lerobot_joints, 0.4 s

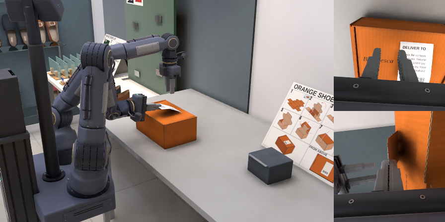R joints -66 28 -18 134 57 -64 58, 446 -19 154, 99 1 -16, -16 0 -99, 0. L joints -47 52 -53 48 19 97 9, 549 45 193, 0 0 -100, 0 -100 0, 27. Torso joints 346. Base. Camera -317 -1330 738, 49 79 -37, 85 -53 -1
{"right_j1.pos": -65.8, "right_j2.pos": 28.0, "right_j3.pos": -18.0, "right_j4.pos": 134.1, "right_j5.pos": 57.3, "right_j6.pos": -63.7, "right_j7.pos": 58.3, "right_grip.pos": 0, "left_j1.pos": -47.0, "left_j2.pos": 51.7, "left_j3.pos": -53.1, "left_j4.pos": 48.2, "left_j5.pos": 19.3, "left_j6.pos": 96.8, "left_j7.pos": 8.6, "left_grip.pos": 25, "t1.pos": 346.0, "forward.pos": 0.0, "left.pos": 0.0, "turn_left.pos": 0.0}

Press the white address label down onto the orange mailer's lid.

{"right_j1.pos": -65.2, "right_j2.pos": 26.2, "right_j3.pos": -17.3, "right_j4.pos": 133.3, "right_j5.pos": 62.4, "right_j6.pos": -57.8, "right_j7.pos": 53.7, "right_grip.pos": 0, "left_j1.pos": -50.2, "left_j2.pos": 55.6, "left_j3.pos": -51.9, "left_j4.pos": 48.0, "left_j5.pos": 21.3, "left_j6.pos": 94.8, "left_j7.pos": 13.6, "left_grip.pos": 25, "t1.pos": 346.1, "forward.pos": 0.1, "left.pos": -0.1, "turn_left.pos": 0.0}
